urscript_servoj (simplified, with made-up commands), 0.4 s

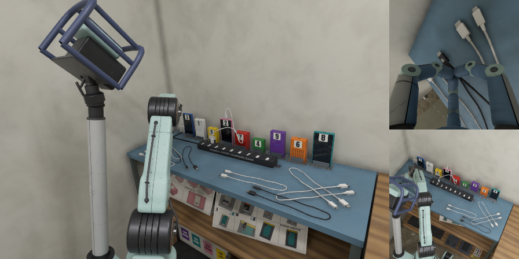R joints -41 26 73 24 57 108, 422 491 40, -10 54 -84, 14 -83 -55, 3, tips 0 -9 130, 8 4 133, -9 3 133. Torso joints 69. Base. Camera -293 -459 527, 69 64 -34, 65 -75 -11
servoj([-0.7128, 0.4512, 1.2768, 0.4237, 0.9868, 1.8878])
rq_move(250)
set_thumb([0.000, -0.009, 0.130])
set_index([0.008, 0.004, 0.133])
set_middle([-0.009, 0.003, 0.133])
set_torso([0.069])
set_base([0.000, 0.000, 0.0000])

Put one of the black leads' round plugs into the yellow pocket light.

servoj([-0.7162, 0.4458, 1.2698, 0.4154, 0.9929, 1.8902])
rq_move(255)
set_thumb([0.000, -0.010, 0.131])
set_index([0.004, 0.002, 0.130])
set_middle([-0.003, 0.002, 0.129])
